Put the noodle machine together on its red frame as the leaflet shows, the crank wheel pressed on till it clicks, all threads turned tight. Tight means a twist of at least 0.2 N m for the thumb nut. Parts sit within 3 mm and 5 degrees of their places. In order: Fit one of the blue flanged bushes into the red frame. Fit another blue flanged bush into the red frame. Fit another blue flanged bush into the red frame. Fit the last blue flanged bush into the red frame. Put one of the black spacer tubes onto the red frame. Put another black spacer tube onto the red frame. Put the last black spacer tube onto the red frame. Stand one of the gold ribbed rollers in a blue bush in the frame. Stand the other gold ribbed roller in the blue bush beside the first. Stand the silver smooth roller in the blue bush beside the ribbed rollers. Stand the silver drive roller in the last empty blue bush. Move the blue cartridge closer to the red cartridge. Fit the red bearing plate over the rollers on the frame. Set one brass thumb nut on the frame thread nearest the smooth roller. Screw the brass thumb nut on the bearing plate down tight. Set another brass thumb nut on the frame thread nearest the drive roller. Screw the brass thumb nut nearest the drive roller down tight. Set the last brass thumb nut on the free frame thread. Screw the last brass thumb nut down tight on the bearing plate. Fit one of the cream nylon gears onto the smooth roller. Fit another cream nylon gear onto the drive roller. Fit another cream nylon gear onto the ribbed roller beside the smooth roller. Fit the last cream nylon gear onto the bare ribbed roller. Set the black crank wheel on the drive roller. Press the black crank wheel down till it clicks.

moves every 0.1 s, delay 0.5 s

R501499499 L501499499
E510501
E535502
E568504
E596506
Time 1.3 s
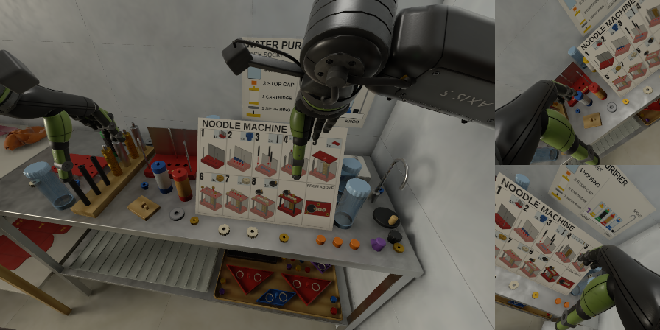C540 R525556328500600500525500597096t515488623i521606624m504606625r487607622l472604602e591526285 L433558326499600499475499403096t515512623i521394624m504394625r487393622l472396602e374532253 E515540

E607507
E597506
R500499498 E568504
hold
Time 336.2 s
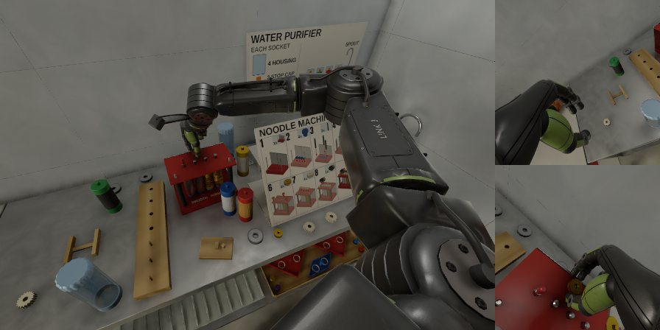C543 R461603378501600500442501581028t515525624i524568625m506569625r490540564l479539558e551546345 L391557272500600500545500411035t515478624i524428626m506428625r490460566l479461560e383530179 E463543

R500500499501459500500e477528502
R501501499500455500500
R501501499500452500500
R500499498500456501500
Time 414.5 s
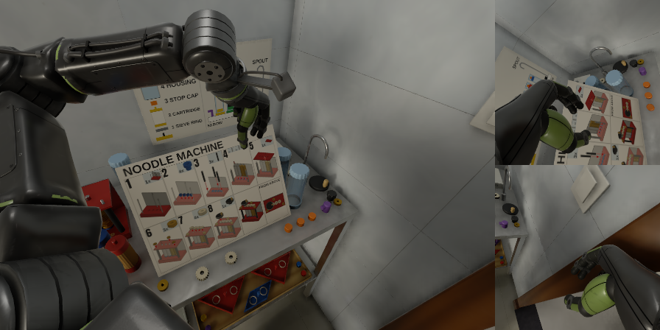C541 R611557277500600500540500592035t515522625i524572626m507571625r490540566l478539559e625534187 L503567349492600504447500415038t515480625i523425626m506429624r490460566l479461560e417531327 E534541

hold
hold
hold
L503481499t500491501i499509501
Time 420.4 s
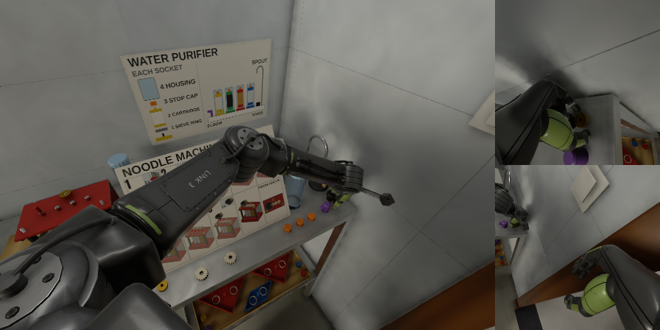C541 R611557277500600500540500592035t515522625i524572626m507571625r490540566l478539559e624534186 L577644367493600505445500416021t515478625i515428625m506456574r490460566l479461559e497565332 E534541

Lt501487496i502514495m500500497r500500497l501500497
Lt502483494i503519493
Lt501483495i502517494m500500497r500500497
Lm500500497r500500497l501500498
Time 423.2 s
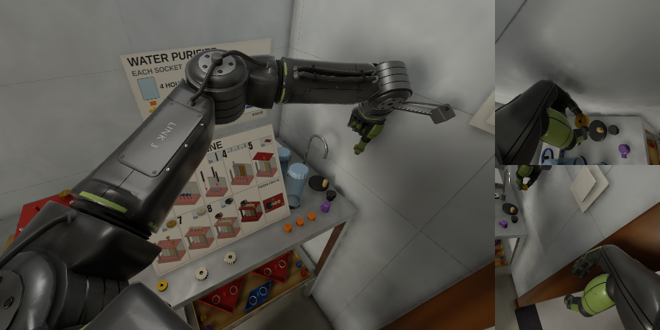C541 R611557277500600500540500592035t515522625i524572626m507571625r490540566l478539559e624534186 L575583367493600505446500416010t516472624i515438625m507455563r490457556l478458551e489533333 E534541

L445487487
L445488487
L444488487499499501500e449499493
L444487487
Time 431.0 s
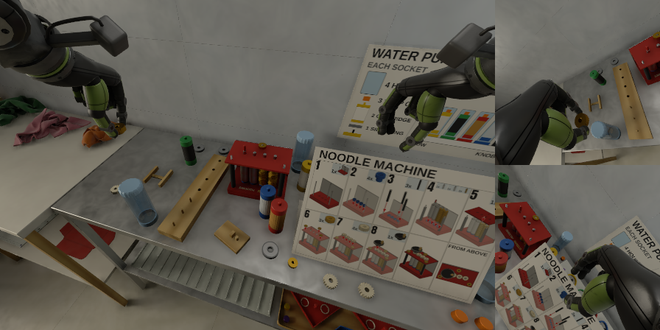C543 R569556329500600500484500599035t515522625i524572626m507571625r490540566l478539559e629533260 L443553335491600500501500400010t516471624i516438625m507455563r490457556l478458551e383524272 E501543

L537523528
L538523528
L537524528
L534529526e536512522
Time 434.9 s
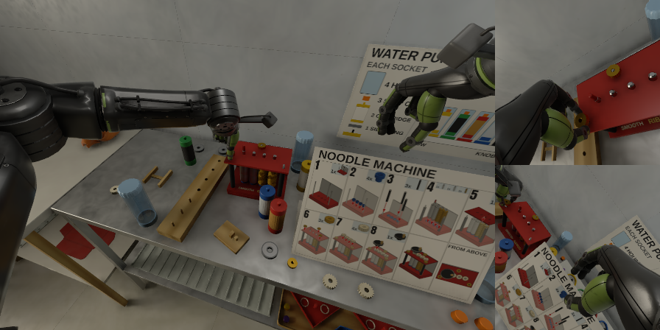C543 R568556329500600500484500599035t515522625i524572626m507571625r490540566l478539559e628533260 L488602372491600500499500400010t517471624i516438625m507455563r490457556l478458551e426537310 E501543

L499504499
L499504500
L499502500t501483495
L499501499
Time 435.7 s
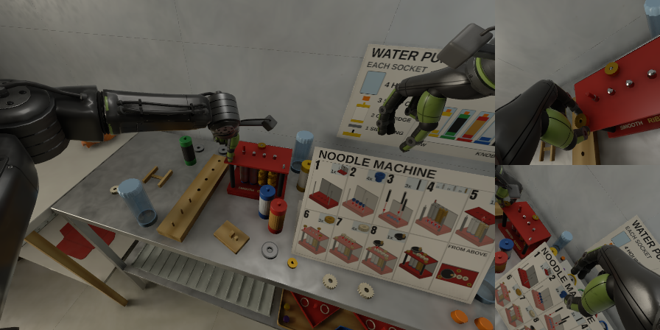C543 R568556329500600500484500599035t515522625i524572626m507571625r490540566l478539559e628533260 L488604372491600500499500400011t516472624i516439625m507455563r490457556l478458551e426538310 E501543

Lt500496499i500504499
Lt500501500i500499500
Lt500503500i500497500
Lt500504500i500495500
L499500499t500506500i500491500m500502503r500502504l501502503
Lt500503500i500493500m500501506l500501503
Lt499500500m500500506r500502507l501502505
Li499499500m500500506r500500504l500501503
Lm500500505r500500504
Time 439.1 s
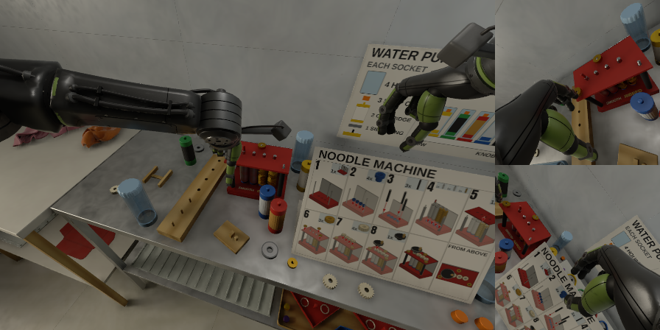C543 R568556329500600500484500599035t515522625i524572626m507571625r490540566l478539559e628533260 L490592347491600500499500400089t515509624i521398625m505411625r490460566l479461559e420527305 E501543

L499487504501482499500t500487500i500511500m500513500
L498489507501482499500t500488500i500512500m500513500
L497492510501482499500t500487500i500513500m500512500
L497496512501481499500t500487500i500512500m500512500
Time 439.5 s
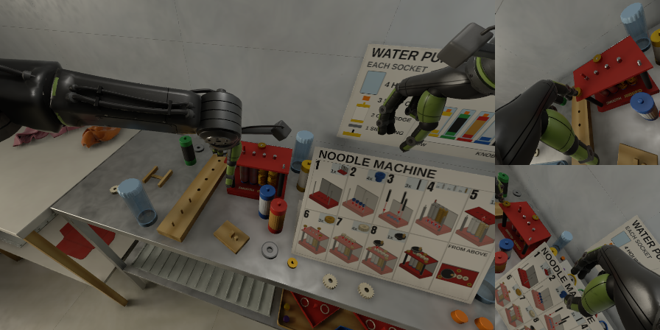C543 R568556329500600500484500599035t515522625i524572626m507571625r490540566l478539559e628533260 L490592347491600500500500400096t515511623i523397625m506396625r490460566l479461559e421527305 E501543

L497499512500481499500t500489500i500511500m500511500
L497500512500482499500t500492500i500505500m500505500
L497501513501482499500t500498500i500503500m500504500e518502504
L497502512501482499500t500502500m500501500
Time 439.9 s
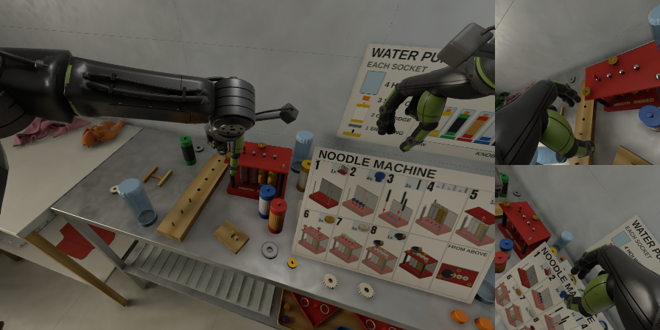C543 R568556329500600500484500599035t515522625i524572626m507571625r490540566l478539559e628533260 L490588349492600499524501403065t515494624i523414625m506414625r490460566l479461559e426524306 E501543

L497501512501482499500t501497499i500504499m500503499r500500499l500500499
L497501512501482499500t501500500i501500500m500499500r500499500l500501500
L497501513501482499500t501493499i500502500m500503500r500500499l500500499
L497502513501481499500t501488498i500505499m500505499r500500497l500500498
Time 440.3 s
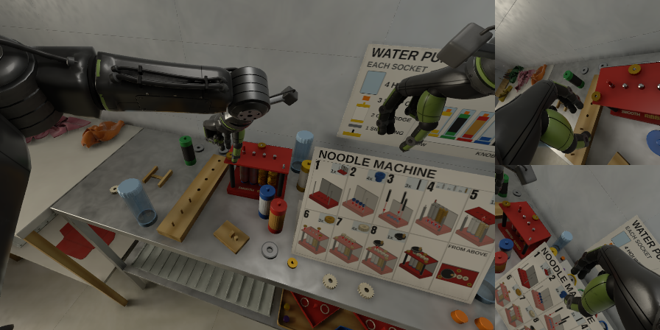C543 R568556329500600500484500599035t515522625i524572626m507571625r490540566l478539559e628533260 L489587355494600498550501413038t515480624i523427625m506427625r490460566l479461559e433526308 E501543

L497503512501482499500t500501500i500499500m500499500r500500501l500500501
L498504512501482499500t499505501m500498501
L498506510501482499500r500500502
L498508508501482499500
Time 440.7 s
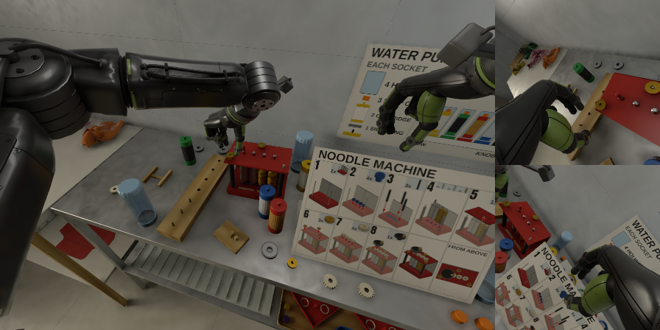C543 R568556329500600500484500599035t515522625i524572626m507571625r490540566l478539559e628533260 L488588361496600498571501430034t515478624i523430625m506429625r490460566l479461559e440527310 E501543

L497510506501482499500
L498512504501482499500
L498514501501486500500e515523503
L498515499500490500500e510524503
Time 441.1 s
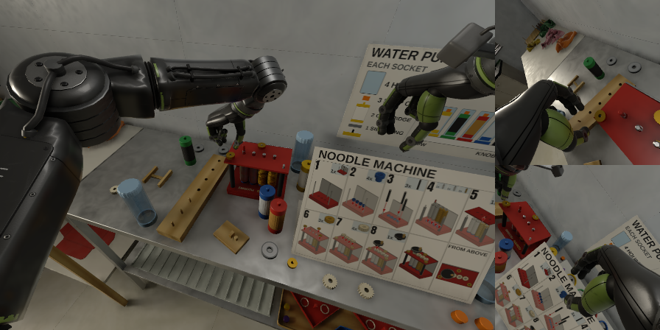C543 R568556329500600500484500599035t515522625i524572626m507571625r490540566l478539559e628533259 L488589367498600499588501452031t515475624i524430625m506429625r490460566l478461559e448532311 E501543

L498510499
hold
L499499499501500500500
hold
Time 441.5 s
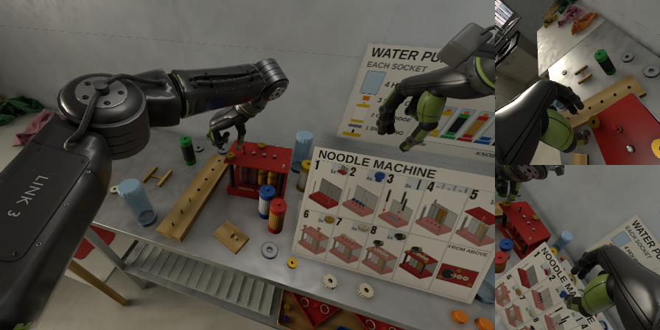C543 R568556329500600500484500599035t515522625i524572626m507571625r490540566l478539559e628533259 L487594370500600500597500477034t515478624i524429625m506429626r490460566l478461560e456538312 E501543

hold
L500505501t500499500m500501500
L501510503i500501500
L500512502
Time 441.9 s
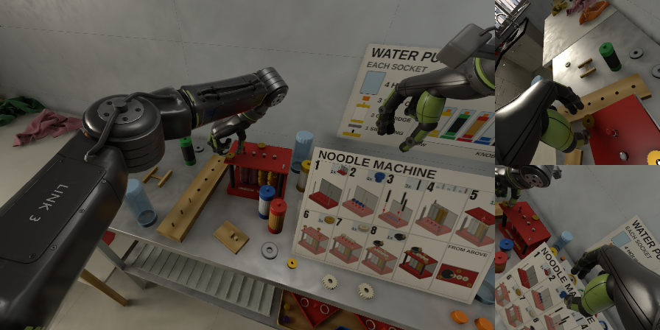C543 R568556329500600500484500599035t515522625i524572626m507571625r490540566l478539559e628533259 L487599370500600499599500486034t515478624i524429625m506429626r490460566l478461560e458544313 E501543

L499509500
L499506498e502510501
L499504498e502511501
Le502505500
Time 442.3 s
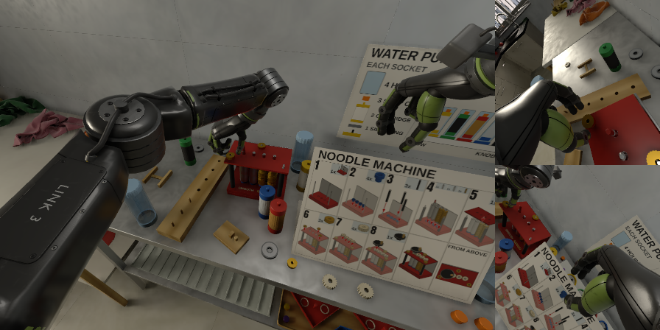C543 R568556329500600500484500599035t515522625i524572626m507571625r490540566l478539559e628533259 L487599371500600500599500486034t515478624i524429625m506429626r490460566l478461560e459545313 E501543

hold
hold
hold
hold
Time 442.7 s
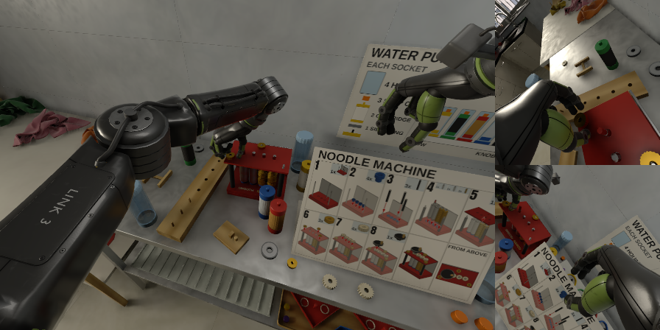C543 R568556329500600500484500599035t515522625i524572626m507571625r490540566l478539559e628533259 L488604372500600500599500486033t515477624i524429625m506430626r490460566l478461560e460548313 E501543

hold
L499498498
hold
hold
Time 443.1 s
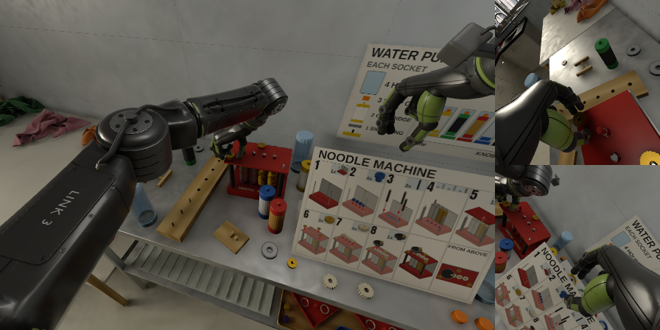C543 R568556329500600500484500599035t515522625i524572626m507571625r490540566l478539559e628533259 L488604372500600500599500486033t515477624i524429625m506430626r490460566l478461560e460549313 E501543

hold
L498499499500501500500t500490500i500510500m500505500
L498499499500502500500
L499499498500503499500t500495500i500505500m500506500
L499499498500507499500t500501500m500506500
L498499499500522500500t500497499i499503499m500501499
L499498500500538500500t500491498i499506499m500502499r500500498l501500498
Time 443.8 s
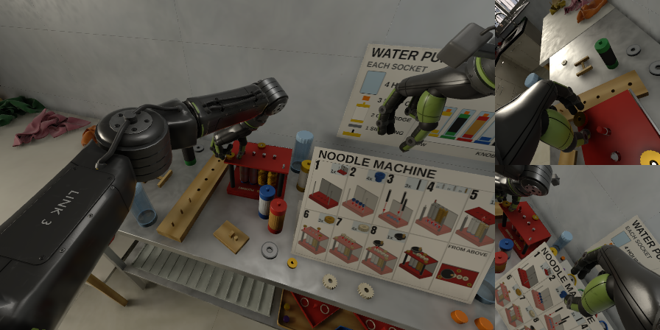C543 R568556329500600500484500599035t515522625i524572626m507571625r490540566l478539559e628533259 L488604371500600500599500486032t515477624i524430625m506430626r490460566l478461560e460549313 E501543

L499498500501549500500t500488497m500502498r500500497
L498498499501553500500t500489497r500500497l501499497e449490497
L498498499501555500500t501489497i499506498m500503499r500500497
L499498500500554499500t501488497i499507498m500504499r500500497l501500497e453494491
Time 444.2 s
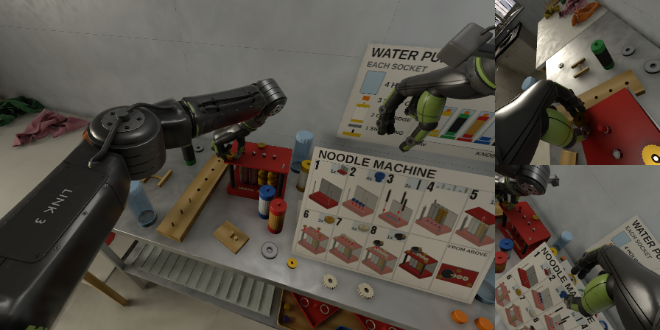C543 R568556329500600500484500599035t515522625i524572626m507571625r490540566l478539559e628533259 L488604371500600500597500477021t515472625i524436626m506436626r490460566l478461560e457549314 E501543

L499497500500554499500t501487497r500500497l500500498
L499497500501555499500t501485496i499507498m500504498r500500497l500500498
L499497500501550499500r500500497l500500498e469504489
L499497501501544499500l500499498
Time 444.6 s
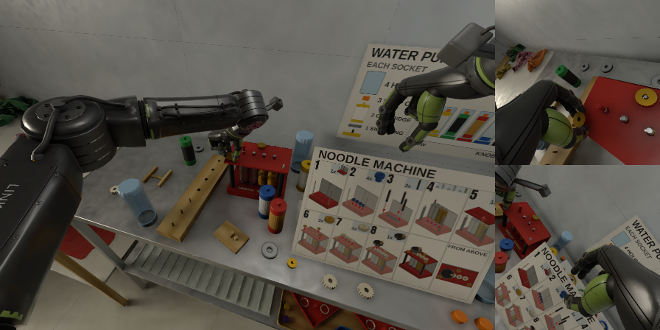C543 R568556329500600500484500599035t515522625i524572626m507571625r490540566l478539559e628533260 L488604371500600500557500418019t515470624i524437626m506436625r490460563l479460557e438545314 E501543

L500497501501538499500i499508498r500499498l500499498e489506496
L500497501501525499500
hold
Lt500486496m500504499r499499499l500499499
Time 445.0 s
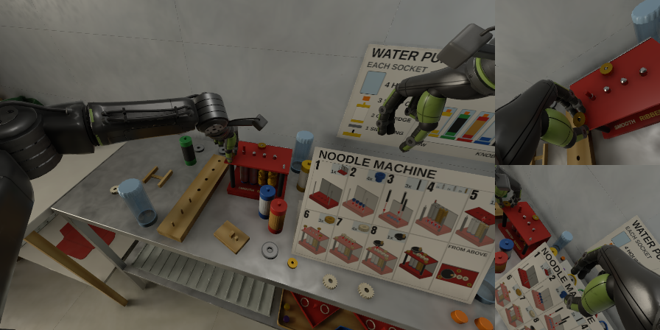C543 R568556329500600500484500599035t515522625i524572626m507571625r490540566l478539559e628533259 L488605371500600499480499402018t515470625i524437626m506437625r490460560l479460554e419545309 E501543

L500497501
Lt500489497i499506498m500503499r500499499
L499498501500497499500t500496499i500502499m500501499r501500500
L499500500500493499500t500501500i500499500m500499500l500501501
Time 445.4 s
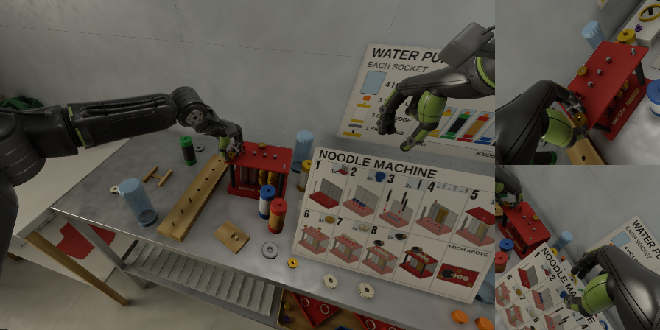C543 R569556329500600500484500599035t515522625i524572626m507571625r490540566l478539559e628533259 L488605371499600500439500421018t515470625i524437626m506437625r490459558l478459552e413547307 E501543

L499500500499479500500t500502500i500497500m500497500r500501501
L499500500499465500500t500504500i500495500m500495500e514495506
L499500499500457500500
L500499499500453500500i500496500m500499500r500500501l501500501
L500499499500452500500r500500503
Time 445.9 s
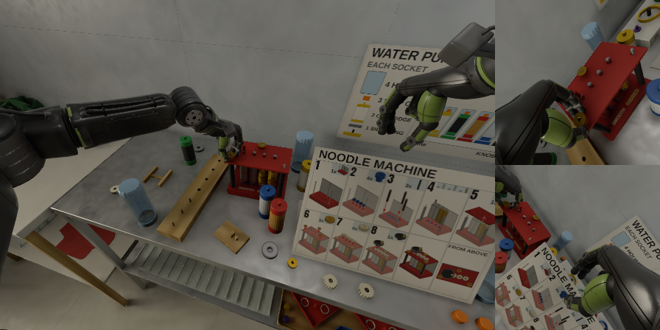C543 R568556329500600500484500599035t515522625i524572626m507571625r490540566l478539559e628533259 L488605371500600500439500421019t515471625i524437626m506437625r490458557l478458551e412547307 E501543

L500499499499452500500t500500499i499499500m500500501r500501503l501502503e541496511
L499499499499452500500t500499500l501503503
L499498499499452501500t500499500i500501500m500499500r500500502l500501505
L499499498499452501500r500500502
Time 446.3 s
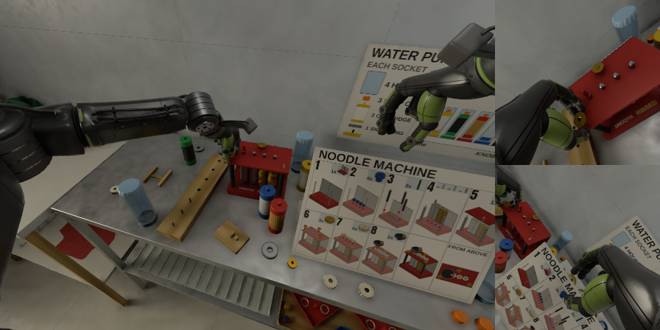C543 R568556329500600500484500599035t515522625i524572626m507571625r490540566l478539559e628533259 L488605371500600500479500402028t515475625i524433626m506432625r490459558l478459552e417545308 E501543

L500500497499452500500r500500502e550508503
L500500497499454500500r500500502
L499499498499457500500r500500502l500500501
L499500497499467500500r500500502
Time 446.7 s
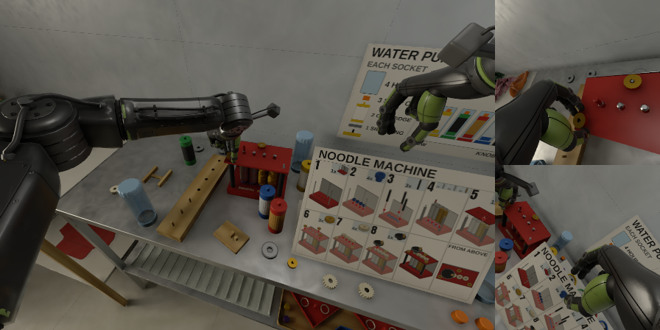C543 R568556329500600500484500599035t515522625i524572626m507571625r490540566l478539559e628533259 L488604372501600500547500412029t515475624i524431626m506432626r491460561l479461555e432544313 E501543

L498499498500483500500
Lr499500502
L498499499
hold
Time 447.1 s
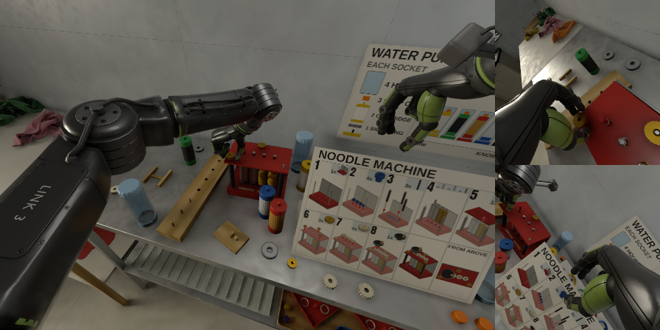C543 R568556329500600500484500599035t515522625i524572626m507571625r490540566l478539559e628533259 L488604372500600500593500464028t515475625i524432626m506431625r491460563l479461559e452547314 E501543

Lt500494500i500506500m500505500
L499499499500501500500
L499498499500503500500t500494500i500507500m500505500
L498498498500504500500t500499499i499503499
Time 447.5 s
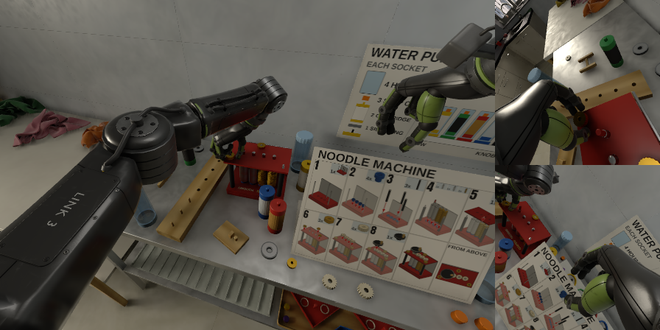C543 R568556329500600500484500599035t515522625i524572626m507571625r490540566l478539559e628533259 L488604371500600500600500494028t515475625i524432626m506431625r490460565l478461559e461550313 E501543

L498499499501512500500t500494498i499505498m500502499r500500499
L499499499501528500500t500489497i499506498m500503498r500500497l501500498
L499498499501541500500t501485496i499508498m500504498
L498498499500546500500r500500497l501499497
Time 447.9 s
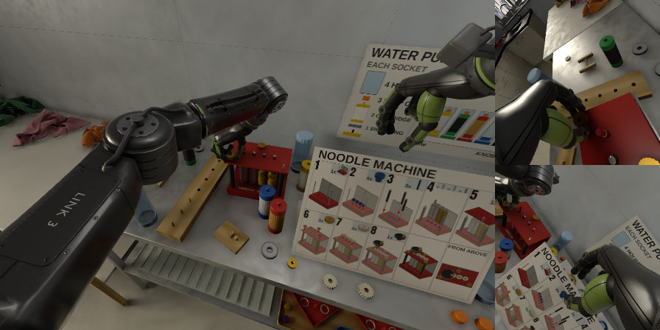C543 R568556329500600500484500599035t515522625i524572626m507571625r490540566l478539559e628533259 L488604371500600500600500493021t515471625i524435626m506435625r490460566l478461560e462550313 E501543

L498498500500547500500m500505498r500500497
L499499500501547500500r500500497l501500498e456493495
L499499500501547499500r500500497l500500498
L499499500500547499500
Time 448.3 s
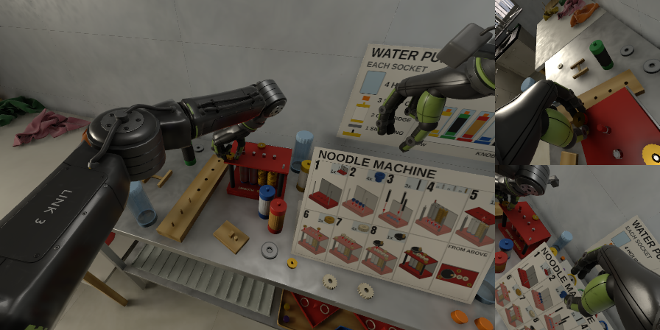C543 R568556329500600500484500599035t515522625i524572626m507571625r490540566l478539559e628533259 L488605371500600500596500472019t515470624i524436626m506437625r490460565l479461559e454549314 E501543

L499499500500547499500r500499497l500500498e463500490
L499499500501547500500
L499499500501546500500t500487496r500499498l500499498
L499499500500543499500e478506491
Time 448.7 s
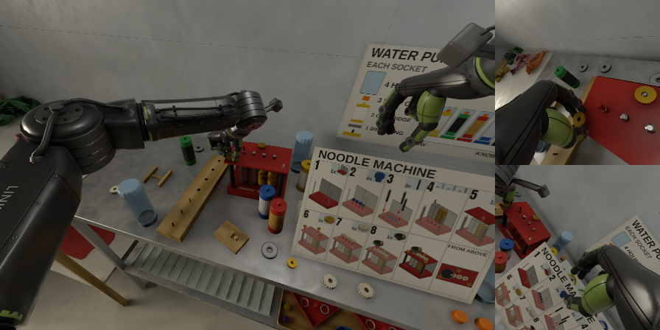C543 R568556329500600500484500599035t515522625i524572626m507571625r490540566l478539559e628533260 L488605371499600500556500417018t516470624i524437626m506437625r490460562l479460556e435546313 E501543

L499499500500539499500
L499499500501525499500r500499499l500499499e493504497
L499499500501509499500
hold
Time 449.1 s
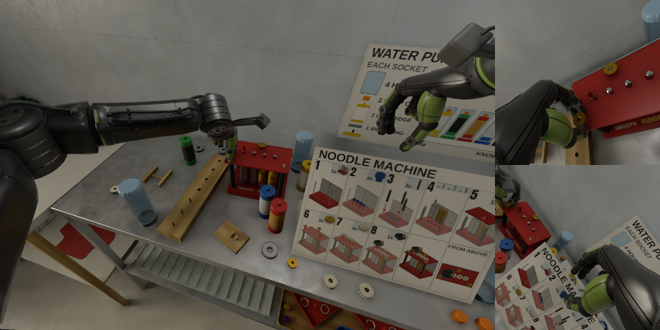C543 R568556329500600500484500599035t515522625i524572626m507571625r490540566l478539559e628533260 L488605371499600499489499401018t516470624i524437626m506437624r490460558l479460553e419546309 E501543

L499499500500500500500m500504499r500499499
hold
hold
L499499500500497500500t500489497i499506498m500503499
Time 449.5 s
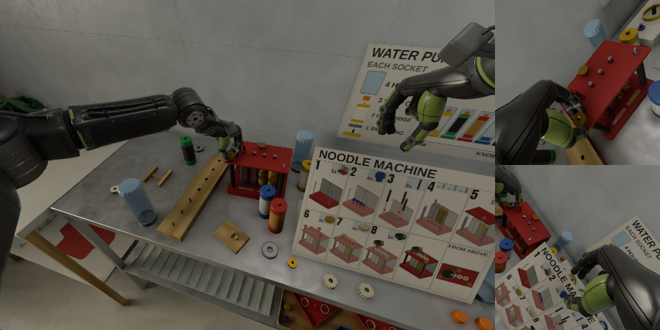C543 R569556329500600500484500599035t515522625i524572626m507571625r490540566l478539559e628533259 L488605371500600500440500420018t515470624i524437626m506437624r490459557l478459552e412548307 E501543

L499499500500491500500t500496499i500502499m500501499
L499499499499478500500t500501500i500499500m500499500e506502503
L499499499499464500500t500503500i500497500m500497500
L499499499500456500500t501504500i500496500m500495500
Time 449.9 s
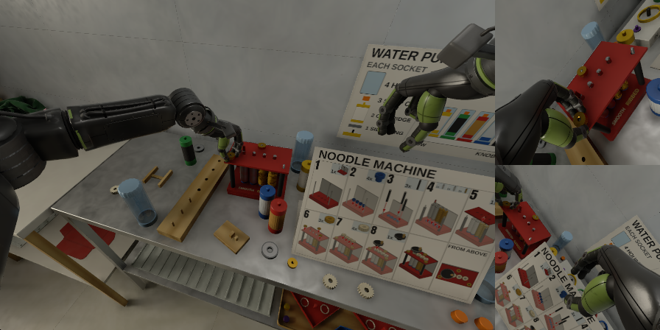C543 R568556329500600500484500599035t515522625i524572626m507571625r490540566l478539559e628533260 L488605371500600500438500421018t516470624i524437626m507437625r490458556l478458551e412548307 E501543

L500498499500454501500t501503500m500496500
L501499499500452501500i500498500m500498500
L500499499500451501500i499498500r500500503l501502502
L499499499499452500500r500501504l501502503e544500510
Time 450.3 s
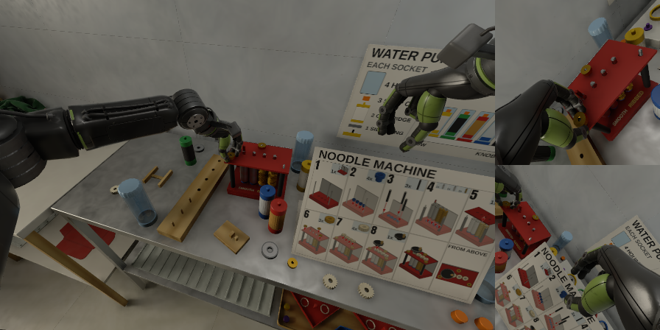C543 R568556329500600500484500599035t515522625i524572626m507571625r490540566l478539559e628533260 L488605371500600500451500413020t515471624i525436626m507437625r490458556l478458551e413548307 E501543

L499499498499452500500r500503505l501502504e548498508
L499499498499452501500t499500500r500501505l500501505
L499498498499453501500i500501500r500500504e550504502
L500499497499454501500r500499503l500499503
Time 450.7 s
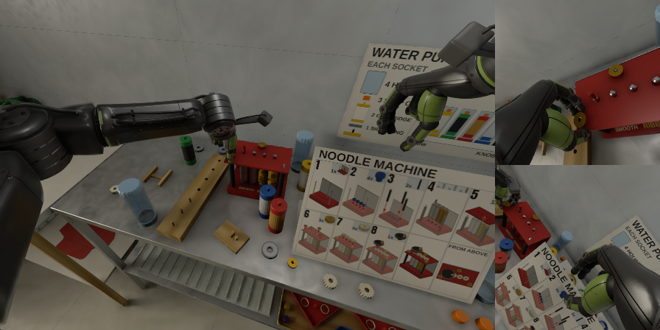C543 R568556329500600500484500599035t515522625i524572626m507571625r490540566l478539559e628533260 L488605372500600500516500401027t516475624i525433626m507432625r490458556l478458551e424546311 E501543

L500498498500456501500r500500502l501500502
L499500497500469500500r500500502
L498500497500486500500
hold
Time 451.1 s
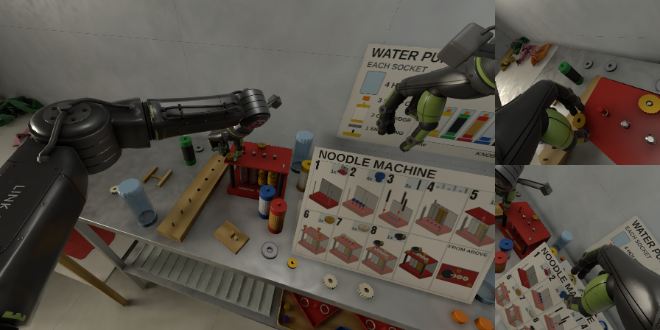C543 R568556329500600500484500599035t515522625i524572626m507571625r490540566l478539559e628533259 L488605372501600500577499436028t515475624i524431626m507432625r490460562l479461556e442547314 E501543

L498499499500500500500
L498499499
Lt500498500i500502500
Lt500495500i500506500m500504501
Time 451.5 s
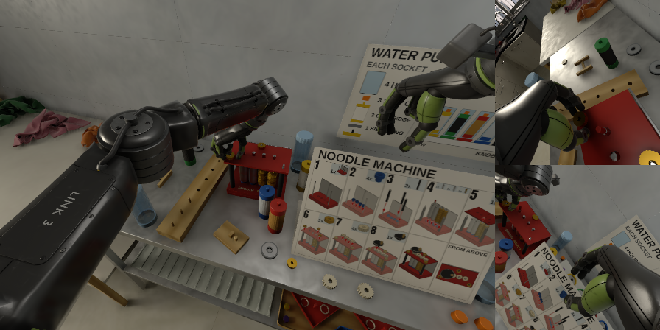C543 R568556329500600500484500599035t515522625i524572626m507571625r490540566l478539559e628533259 L488604371500600500600500490028t515475624i524432626m507432625r490459565l479461559e461551313 E501543

L499498499500502500500t500495500
L499498499500503500500t500495500i500505500m500505500
L498499499501504500500t500499499i500503499m500501499
L499499499501514500500t501494498i499504498m499503498r500500499l500500499
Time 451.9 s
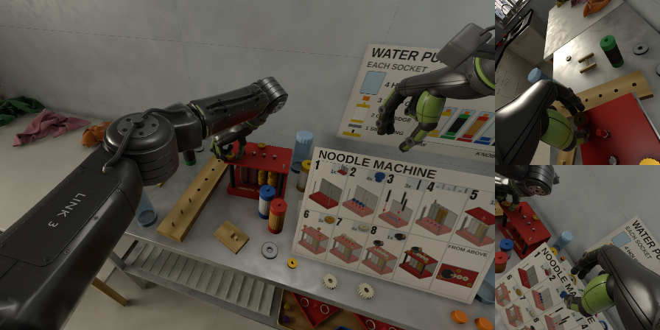C543 R568556329500600500484500599035t515522625i524572626m507571625r490540566l478539559e628533260 L488604371500600500600500493028t515475624i524432626m507432625r490459566l479461560e462551313 E501543

L499499500500530499500t501489497i499506498m499504498r500500497l500500497
L498498500500541499500t501487496i499507498m500505498l501500497
L498498499501545500500r500500497
L498499499501547500500r500500497l501499497
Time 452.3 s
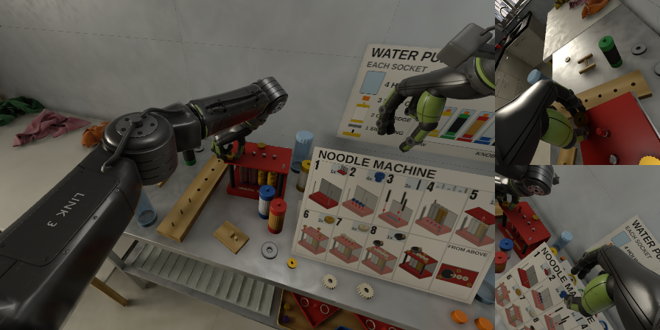C543 R568556329500600500484500599035t515522625i524572626m507571625r490540566l478539559e628533259 L488604371500600499600500491021t515471625i524436626m507436626r490459566l479461560e461551313 E501543

L499498500501547500500e456494495
L499498500501547500500t500488497r500500497l500500498
L498499500500548499500r499500497l500500498e459498491
L498499500500548499500
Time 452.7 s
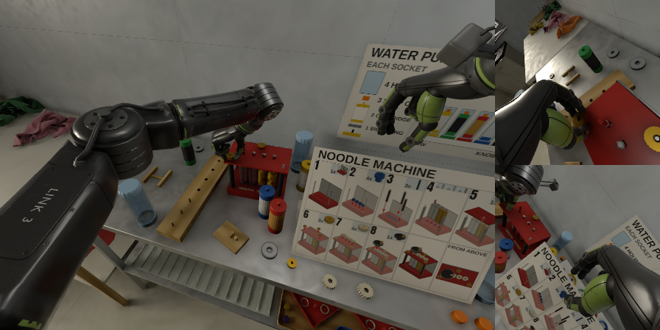C543 R568556329500600500484500599035t515522625i524572626m507571625r490540566l478539559e628533259 L488605372500600499589500454018t515470624i524438625m506437625r490459563l479461557e448549314 E501543

L498499500500547499500
L499499500501546500500r500499498l500499499
L499499500501543500500e481503492
L499499500500537499500
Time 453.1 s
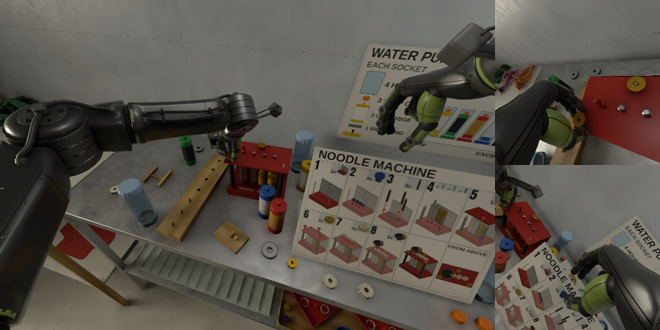C543 R568556329500600500484500599035t515522625i524572626m507571625r490540566l478539559e628533260 L488605371499600500539500408018t515470624i524438625m506437625r491459560l479460554e430547313 E501543

L499499501500523499500r500499499l500499499
hold
hold
hold
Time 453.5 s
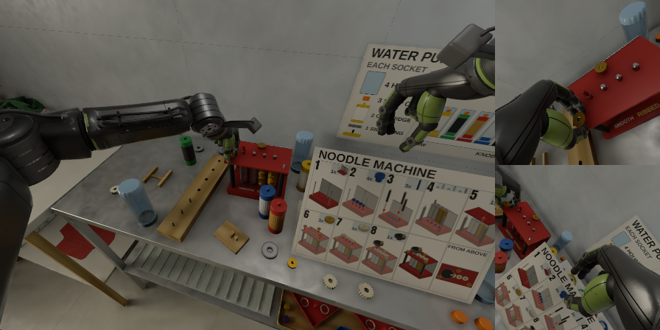C543 R568556329500600500484500599035t515522625i524572626m507571625r490540566l478539559e628533259 L488605371499600500470499405018t515470624i524438625m507437625r490459558l479460553e415549308 E501543

L498499500500497499500t500494498i499503499m500502499e502496501
L498499500500491500500t500499500i500499500m500500501e501497500
L498499500500477500500t500502500i500498500m500498500e504503502
L499499500499464500500t500504500i500496500m500496500
